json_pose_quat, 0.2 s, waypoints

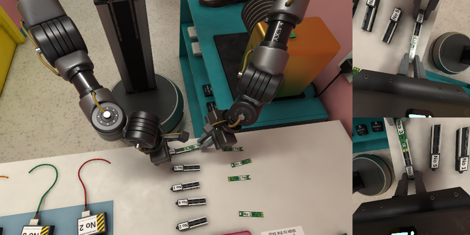R 593 68 17, -1 26 -97, 100 2 0, 17. L 590 187 26, 2 -47 -88, -100 -4 0, 13. Camera 822 46 671, -47 11 -88, 21 98 0
{"right": {"position": [0.593, 0.068, 0.017], "rotation": [0.093, -0.693, -0.710, -0.089], "gripper": 0.017}, "left": {"position": [0.590, 0.187, 0.026], "rotation": [0.170, 0.700, -0.671, 0.174], "gripper": 0.013}}

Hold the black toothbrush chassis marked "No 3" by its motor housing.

{"right": {"rotation": [0.093, -0.693, -0.709, -0.089], "gripper": 0.000}, "left": {"position": [0.590, 0.177, 0.026], "rotation": [0.170, 0.700, -0.671, 0.175], "gripper": 0.003}}
